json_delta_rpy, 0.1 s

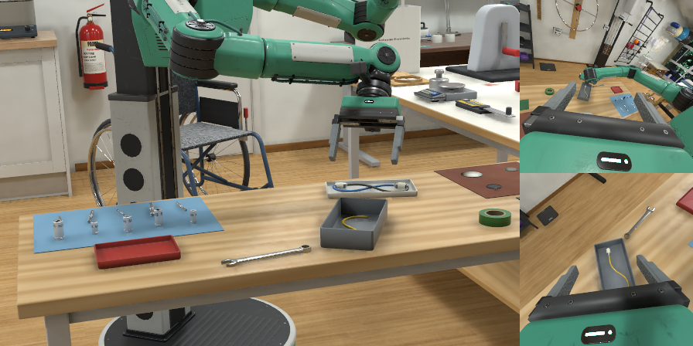R 629 -477 153, 3 -67 -75, -100 -4 0, 110. L 572 21 514, -1 -98 -20, -97 -5 25, 110. Camera 1033 -1977 540, -37 89 -26, 93 37 -4

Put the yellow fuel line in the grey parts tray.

{"right": {"position": {"x": 0.1, "y": 1.1, "z": 0.8}, "rotation": {"roll": -0.3, "pitch": -0.1, "yaw": -0.2}}, "left": {"position": {"x": 0.0, "y": 0.1, "z": 0.0}}}
